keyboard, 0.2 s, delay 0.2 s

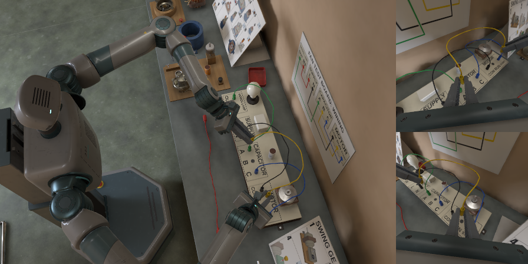R 141 1401 432, 43 72 54, 70 11 -70, 14. L 92 1399 666, 61 72 -33, -36 -12 -93, 14. Base. Camera 1555, -7 89 45, 100 8 0

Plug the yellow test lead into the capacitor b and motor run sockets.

R> a3 f20 i1 e1 l4 x14 L> a2 f20 s8 i1 l4 x14
